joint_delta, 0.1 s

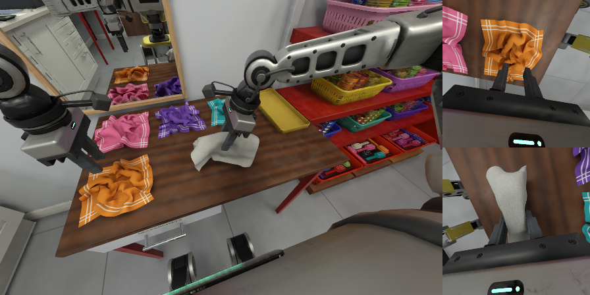R joints 109 49 -115 118 -78 56 -19, 392 -118 837, 5 33 -94, 99 -13 1, 35. L joints 90 53 -83 117 93 -96 -24, 388 199 873, 0 0 -100, -100 -3 0, 30. Torso joints 292. Base. Head -17 50. Camera 114 -23 1161, 61 -19 -77, -30 -96 0

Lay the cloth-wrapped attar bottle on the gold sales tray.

R514538494491496517531497 B500500500
